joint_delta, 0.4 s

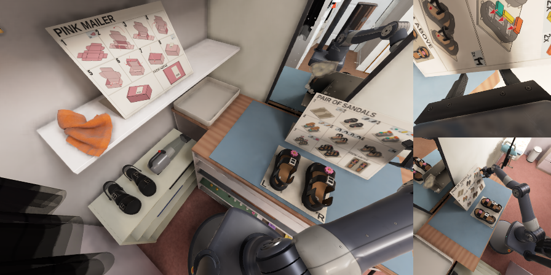R joints 32 71 29 28 47 45, 767 -355 143, 66 -1 -75, 75 -1 66, 72. Torso joints 511. Base. Camera 2 194 708, 48 34 -81, 58 -82 0

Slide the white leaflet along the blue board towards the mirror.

R461444613500433510500 B500500500
